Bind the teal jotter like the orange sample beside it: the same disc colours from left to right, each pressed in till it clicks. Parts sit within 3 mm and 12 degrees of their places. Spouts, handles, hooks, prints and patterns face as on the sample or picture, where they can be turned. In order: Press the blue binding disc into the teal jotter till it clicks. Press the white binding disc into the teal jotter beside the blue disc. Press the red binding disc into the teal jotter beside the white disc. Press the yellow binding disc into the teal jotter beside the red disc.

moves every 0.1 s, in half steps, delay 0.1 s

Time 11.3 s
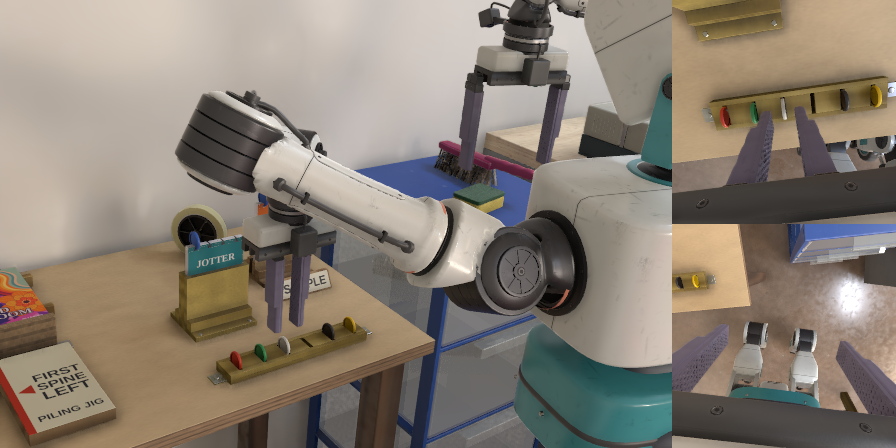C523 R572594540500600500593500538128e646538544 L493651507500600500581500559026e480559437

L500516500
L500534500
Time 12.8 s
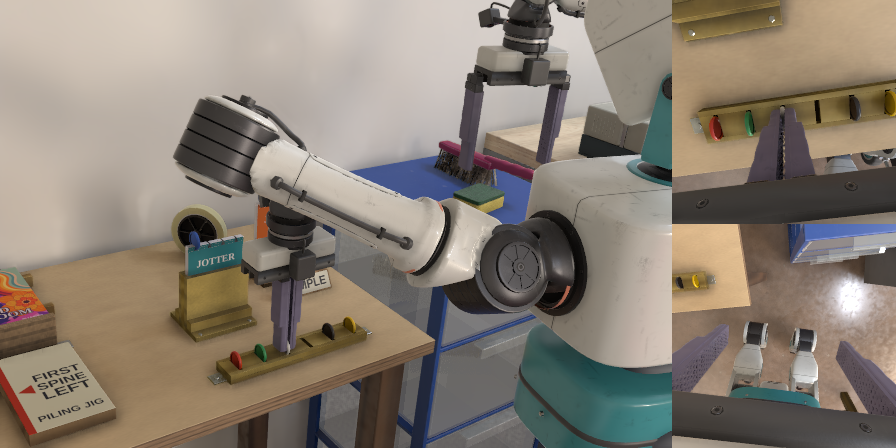C523 R572594540500600500593500538128e646538544 L493660507500600500581500558003e479561440

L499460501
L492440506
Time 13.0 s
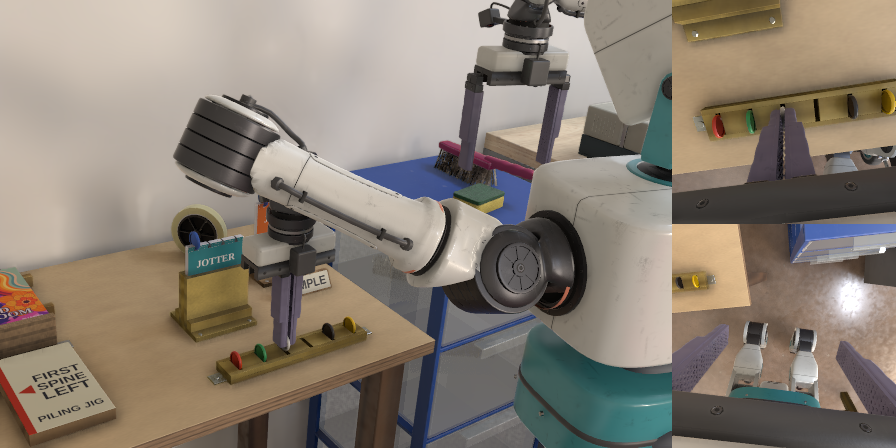C523 R572594540500600500593500538128e646538544 L493657507500600500581500558004e479560439

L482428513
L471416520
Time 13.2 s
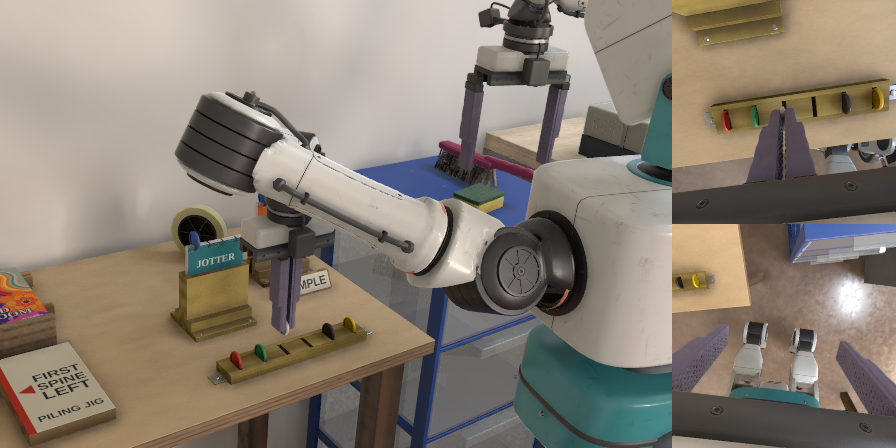C523 R572594540500600500593500538128e646538544 L492649508500600501581500558004e480559437

L463408525
L456404530
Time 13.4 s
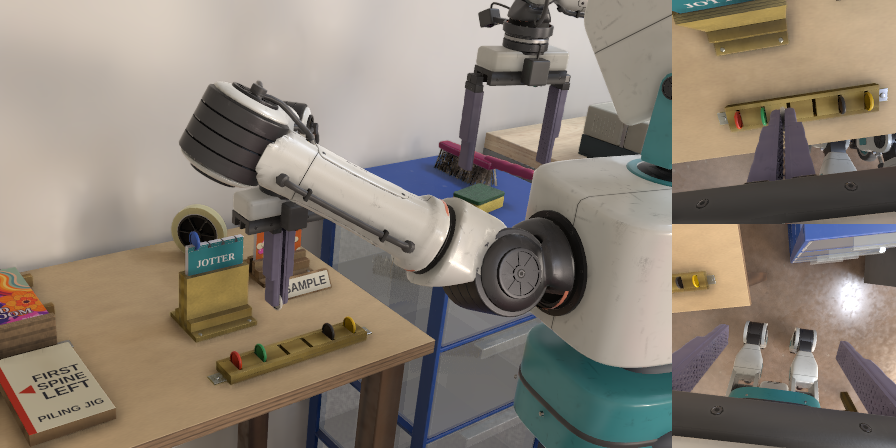C523 R572594540500600500593500538128e646538544 L488640510500600500581500558003e481556437

L449408535
L441418540
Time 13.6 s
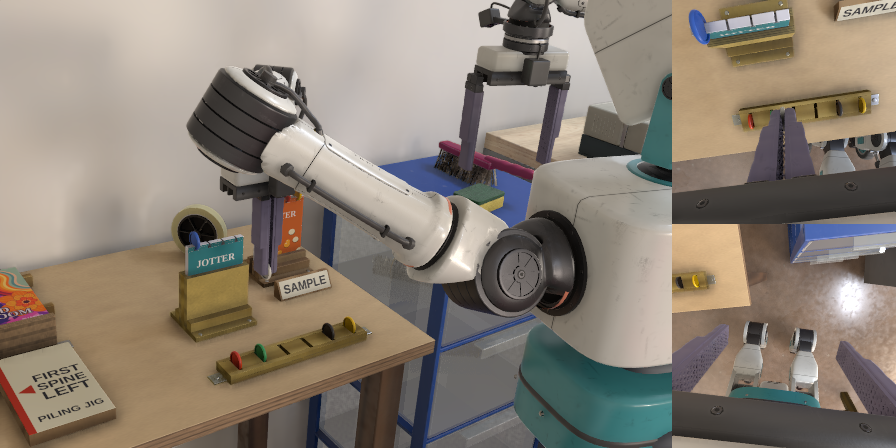C523 R572594540500600500593500538128e646538544 L483629514500600500581500558003e483553438

L432432546
L424456552
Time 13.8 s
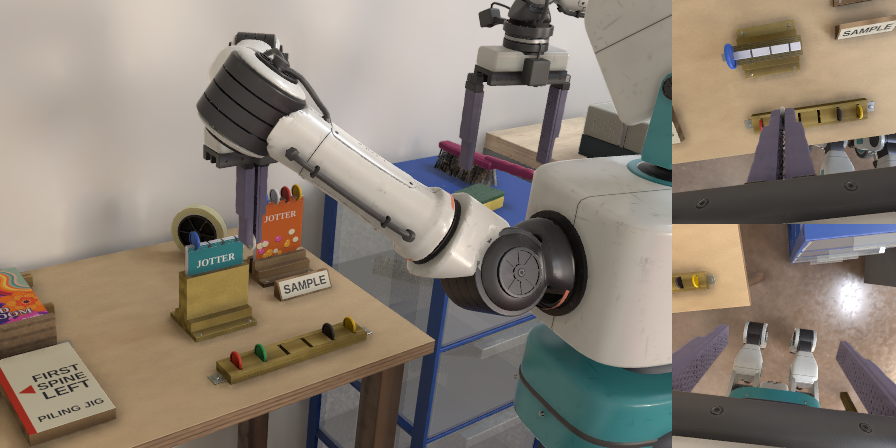C523 R572594540500600500593500538128e646538544 L477620518500600500581500558003e484550442

L421482553
L441508540
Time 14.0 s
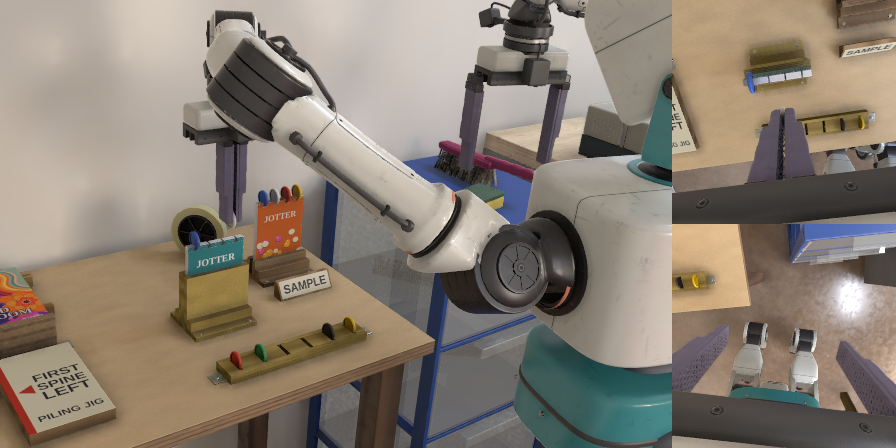C523 R572594540500600500593500538128e646538544 L468616524501600500581500558003e486548449

L466522525
L485518510
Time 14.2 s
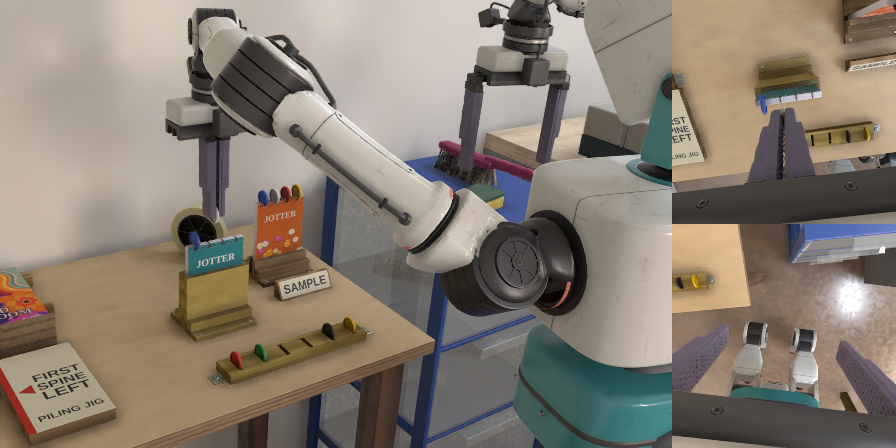C523 R572594540500600500593500538128e646538544 L463618528500600499581500558003e486549456

L494508503
L499502499
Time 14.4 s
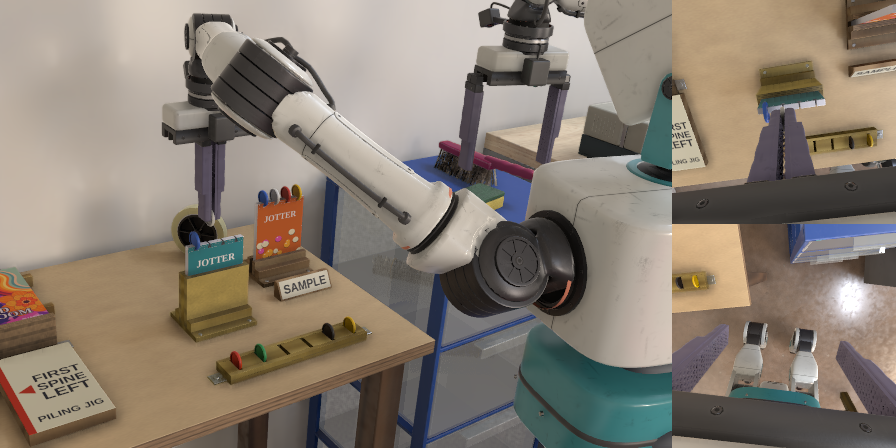C523 R572594540500600500593500538128e646538544 L462619529500600500581500558003e486550457

hold
hold
hold
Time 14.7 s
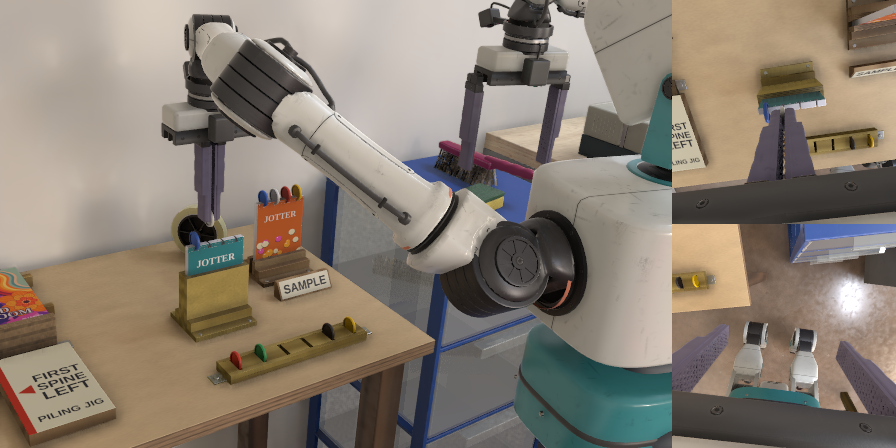C523 R572594540500600500593500538128e646538544 L462620529500600500581500558003e485550457

L500514500
L500526500501498499500
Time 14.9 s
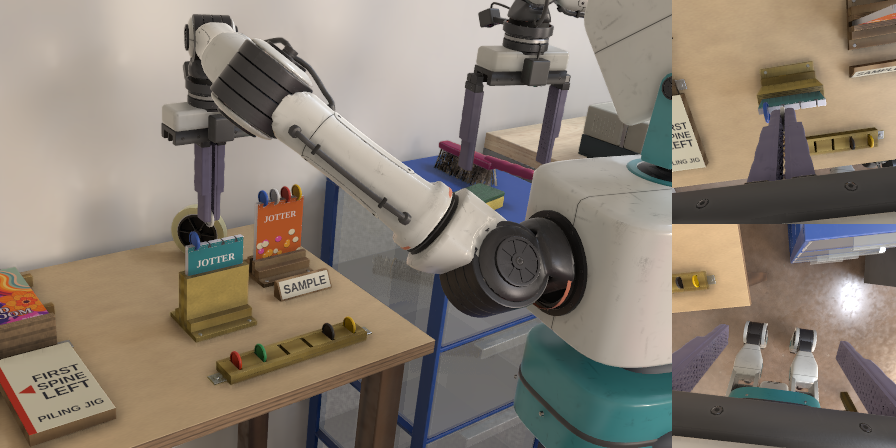C523 R572594540500600500593500538128e646538544 L462620529500600500581500558003e485550457

L499532499
L500530497
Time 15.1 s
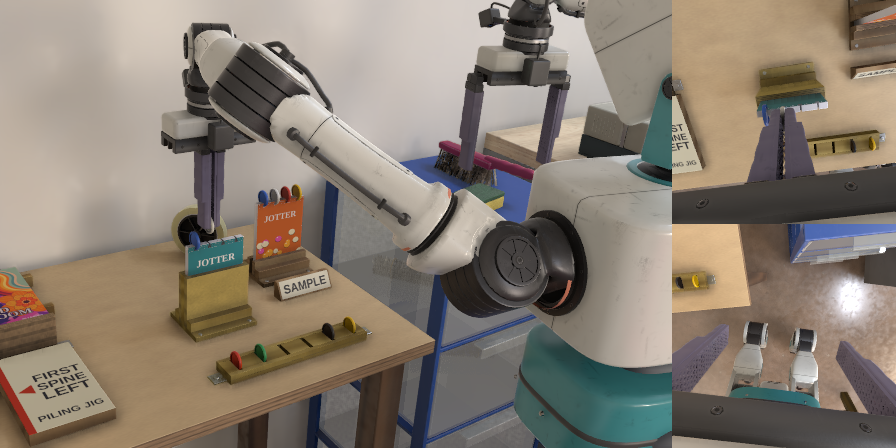C523 R572594540500600500593500538128e646538544 L462623529500600501581499559003e485551457

L500526500
L501524501
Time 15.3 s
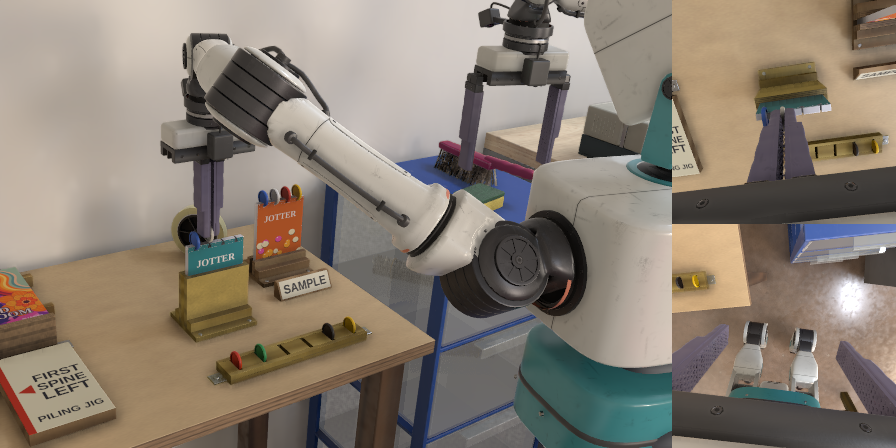C523 R572594540500600500593500538128e646538544 L462626528500600501581499559003e484552456

L500522500
L500522500
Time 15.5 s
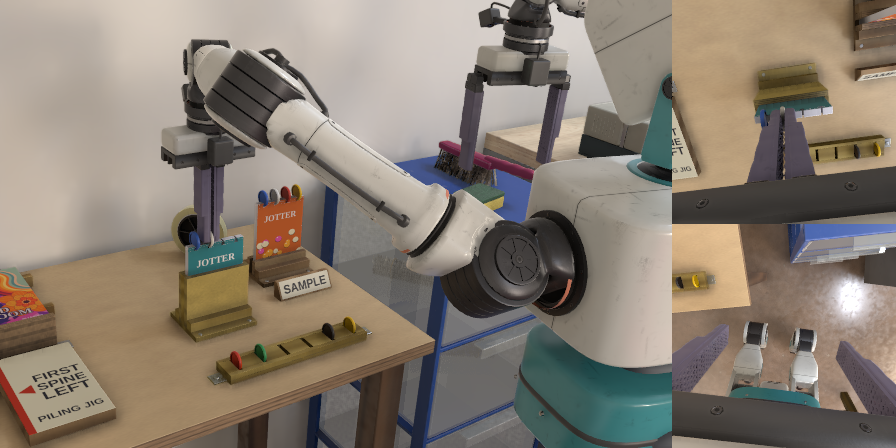C523 R572594540500600500593500538128e646538544 L462628528500600501581500559003e484553456

hold
hold
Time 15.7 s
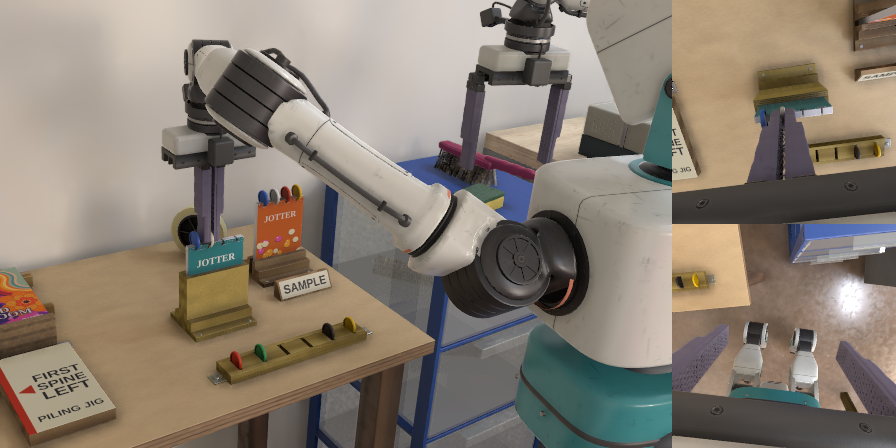C523 R572594539500600500593500538128e646538544 L462628528500600501581500559003e484553457

L499514499
L499504499499500499500
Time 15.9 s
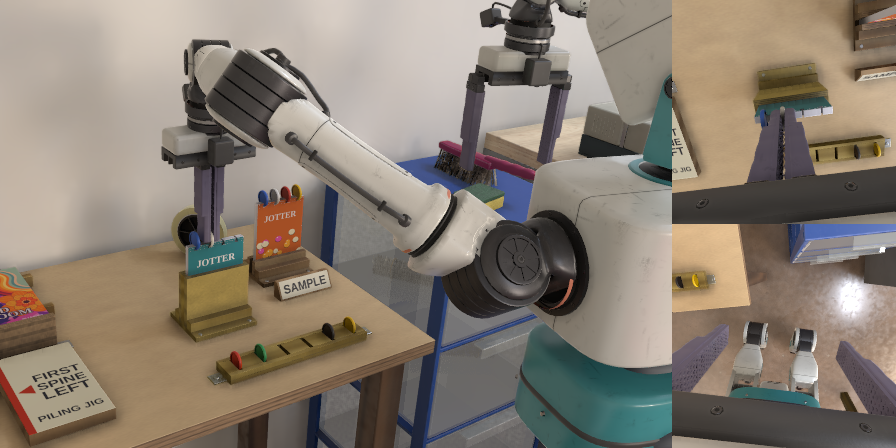C523 R572594540500600500593500538128e646538544 L462628528500600501581500559003e484553457

L500496500
L500490500
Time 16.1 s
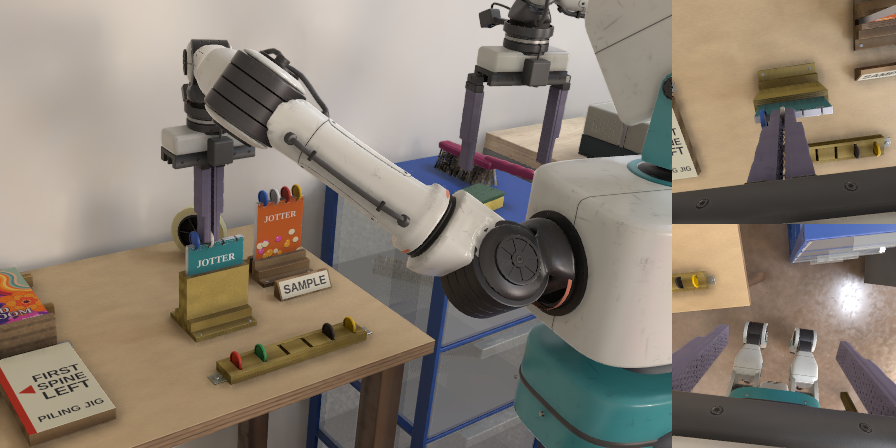C523 R572594540500600500593500538128e646539544 L462628529500600500581499559003e484553457

hold
L500494500
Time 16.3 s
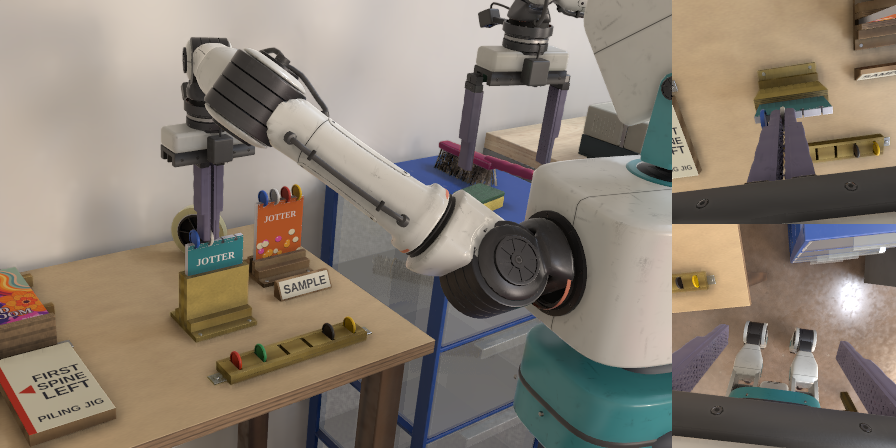C523 R572594540500600500593500538128e646539544 L462627528500600500581500559003e484553457

L500498500
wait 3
L500506500
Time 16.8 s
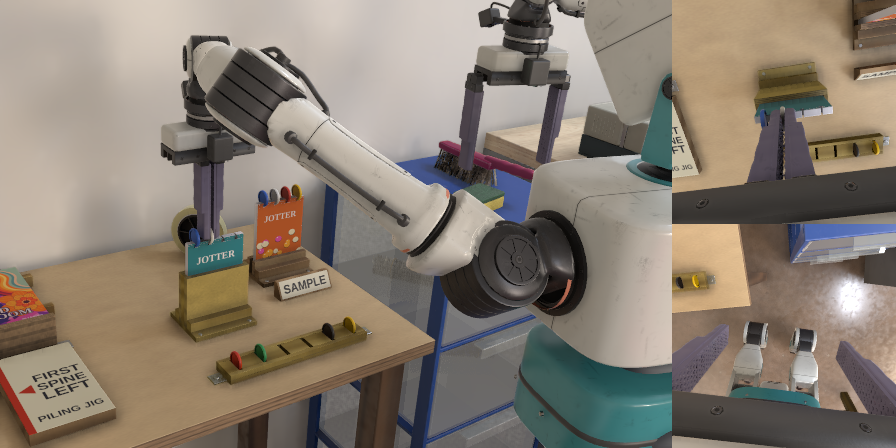C523 R572594540500600500593500538128e646538544 L462627528500600500581500559003e484552457

L500512500500500500510
hold
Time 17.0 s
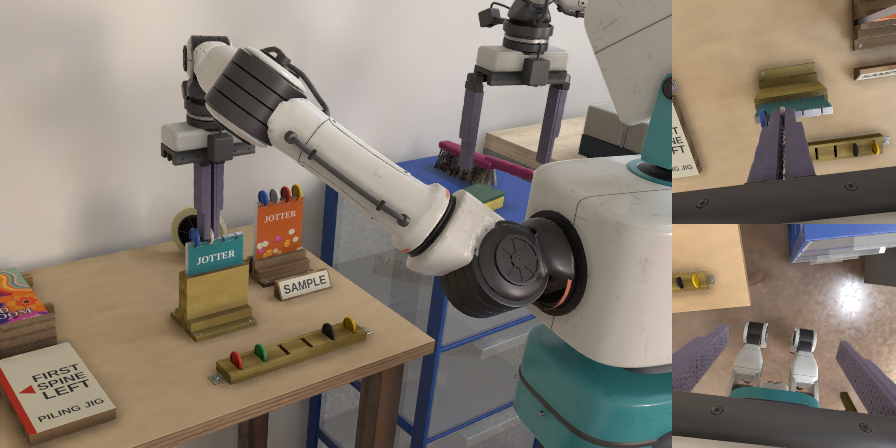C523 R572594540500600500593500538128e646538544 L462627528500600500581500559003e484552457

hold
hold
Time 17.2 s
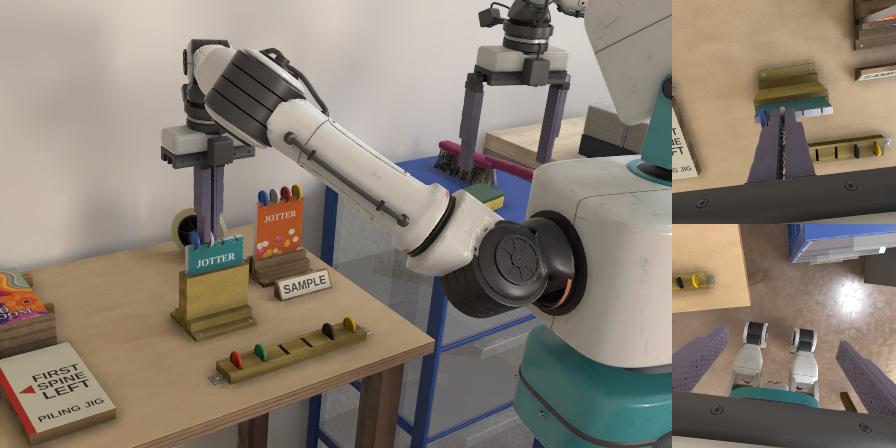C523 R572594540500600500593500538128e646538544 L462628528500600500581500559003e484553457

L500502500
hold
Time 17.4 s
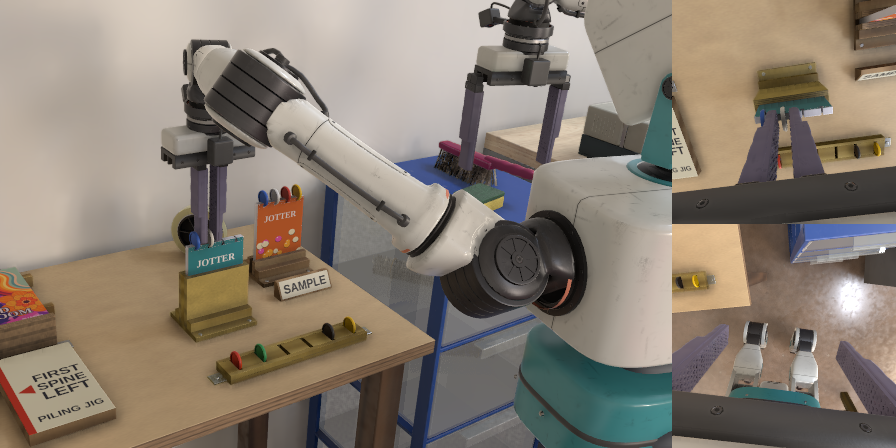C523 R572594540500600500593500538128e646538544 L462628528500600500581500559013e484553457

L501498499
L504482496
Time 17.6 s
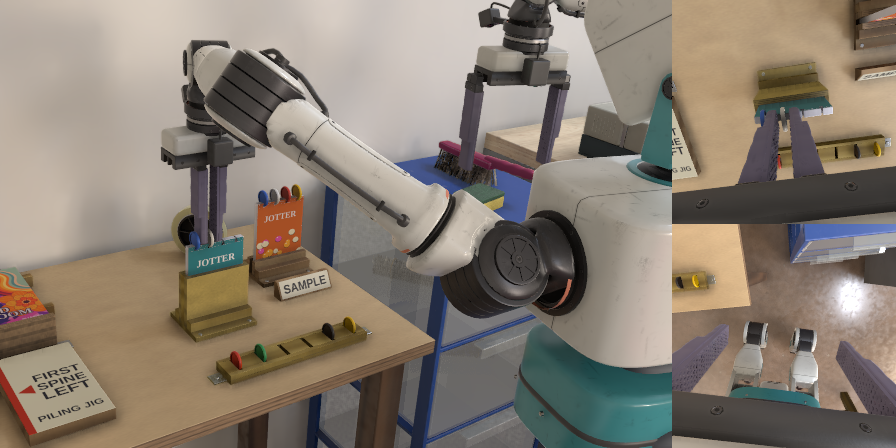C523 R572594540500600500593500538128e646538544 L462628528500600500581500559013e484553457

L507466490
L513454477
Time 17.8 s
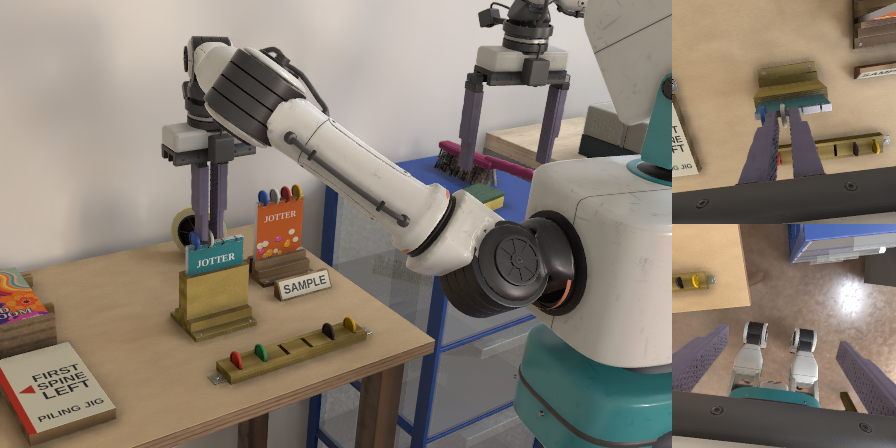C523 R572594540500600500593500538128e646538544 L462626528500600500581500559013e484552456

L518456460
L526484437
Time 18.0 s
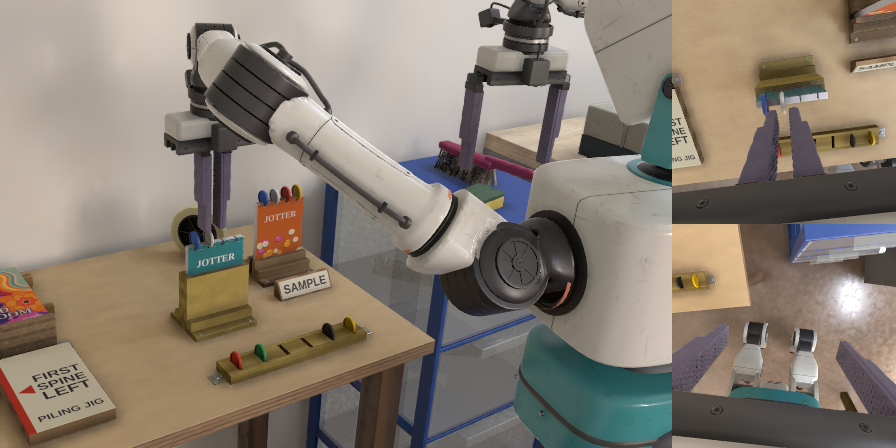C523 R572594540500600500593500538128e646538544 L464620525500600501581500559013e485551453

L534518422499500499513
L532546424
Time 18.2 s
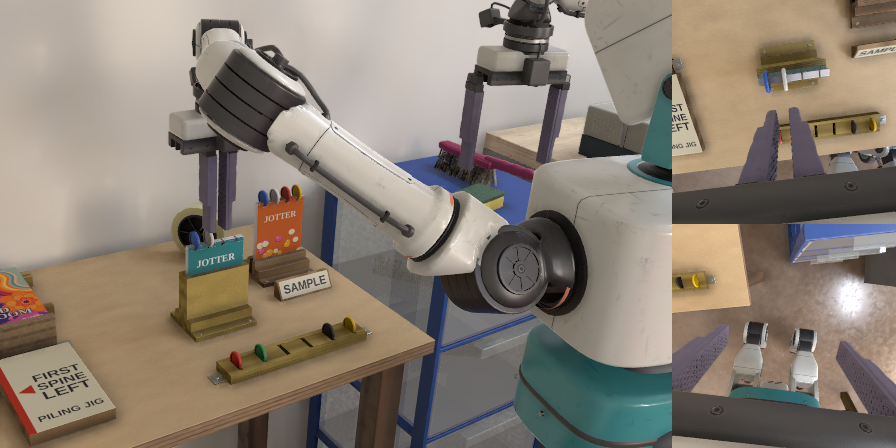C523 R572594540500600500593500538128e646539544 L467620517500600501581500559013e484550446

L529564431
L527578441
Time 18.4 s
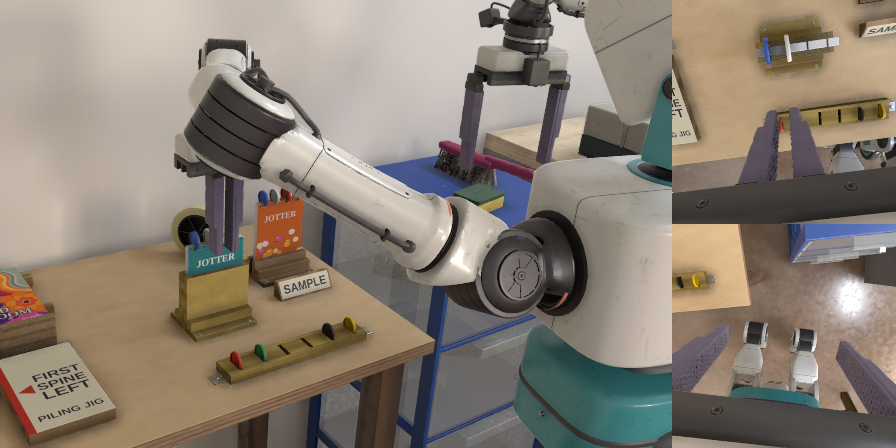C523 R572594540500600500593500538128e646539544 L470626509500600501581499559013e482554436

L525582450
L521582457e484574455
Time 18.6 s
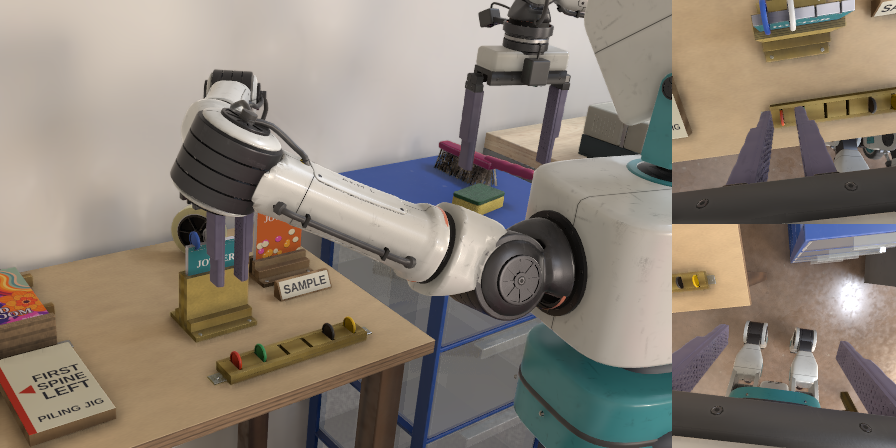C523 R572594540500600500593500538128e646539544 L473635503500600501581499559026e480561429

L517576461
L513560471
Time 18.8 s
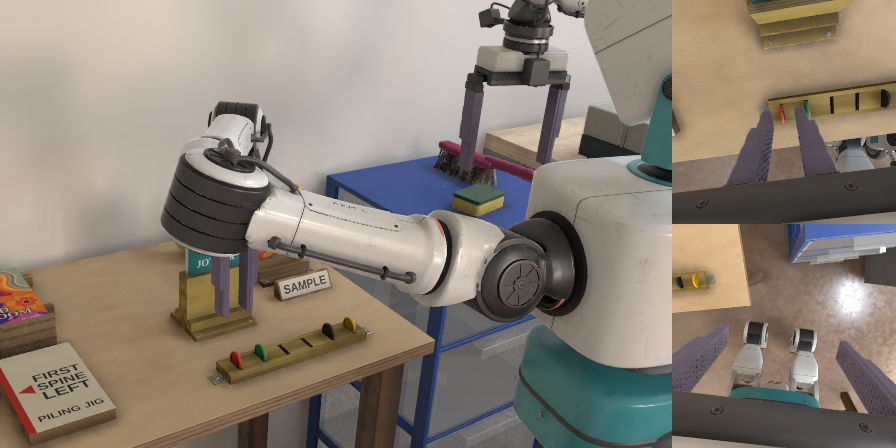C523 R572594540500600500593500538128e646539544 L475643498500600501581499559026e478569424

L509540481
L505520491
